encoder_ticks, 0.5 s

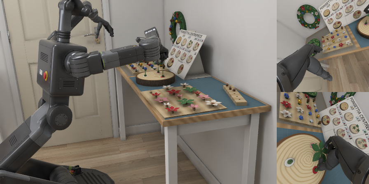R joints 108 17 -86 74 74 -67 26, 652 -7 102, 4 -9 -99, 84 54 -2, 26, tips 16 19 107, 16 75 108, 6 45 66, -10 41 59, -21 41 54. L joints 117 73 -62 102 85 -98 28, 477 395 264, 0 0 -100, -100 0 0, 96, tips 15 12 123, 21 -106 124, 4 -106 125, -13 -107 122, -28 -104 102. Torso joints 157. Base. Camera -377 -1479 501, 48 82 -30, 85 -52 -5
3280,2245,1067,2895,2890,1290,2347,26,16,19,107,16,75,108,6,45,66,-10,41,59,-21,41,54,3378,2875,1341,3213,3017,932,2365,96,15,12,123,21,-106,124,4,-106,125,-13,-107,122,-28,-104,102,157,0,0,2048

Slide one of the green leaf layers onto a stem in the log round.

3276,2151,1077,2742,2902,1308,2269,11,17,22,106,17,71,107,6,44,67,-10,41,59,-21,41,54,3377,2875,1340,3215,3017,932,2367,96,15,12,123,21,-106,124,4,-106,125,-13,-107,122,-28,-104,102,158,0,0,2048
